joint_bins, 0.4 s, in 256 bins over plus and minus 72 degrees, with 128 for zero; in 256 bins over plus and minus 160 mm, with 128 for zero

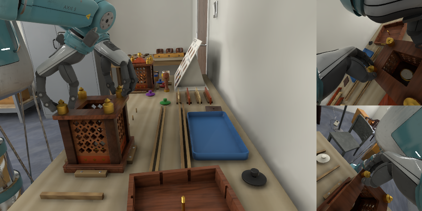R joints 69 12 -88 84 101 -101 -115, 319 -50 1000, 0 0 -100, -99 -17 0, 23, tips 16 28 124, 24 66 125, 7 66 125. L joints 45 30 -67 114 23 -78 52, 429 61 999, 0 0 -100, -94 35 0, 24, tips 15 -27 124, 24 -66 125, 7 -67 125. Torso joints 450. Base. Camera 590 -494 1153, -9 94 -34, 100 8 -5

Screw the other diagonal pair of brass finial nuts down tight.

123 138 135 135 129 141 153 13 129 134 127 127 125 127 127 126 127 135 136 125 123 154 151 92 49 128 128 128 127 128 128 128 128 128 128 128 128 128
